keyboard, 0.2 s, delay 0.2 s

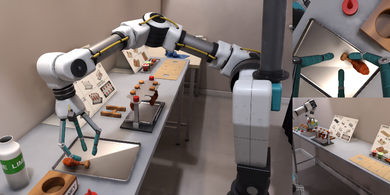R -196 484 608, 18 98 -2, -97 18 14, 41, tips 0 -27 200, 23 14 199, -23 13 200. Base. Camera 1399, 0 43 90, 100 0 0

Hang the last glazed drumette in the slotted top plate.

> d2 f15 s1
